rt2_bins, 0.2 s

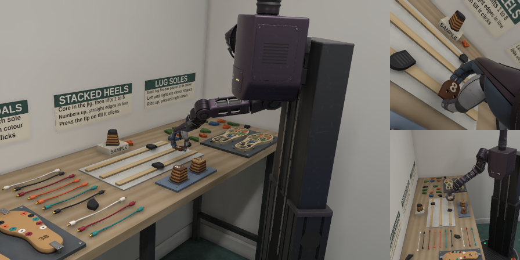R 233 -411 70, 1 0 -100, 71 -71 1, 40, tips 12 13 104, 20 64 105, 5 65 105, -8 33 49, -17 33 44. Base. Camera 363 1028 601, -12 -95 -30, -99 11 5

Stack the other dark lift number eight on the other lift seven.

0 108 158 136 129 129 131 176 128 128 128 128 128 128 128 128 128 127 129 127 128 129 127 128 128 128
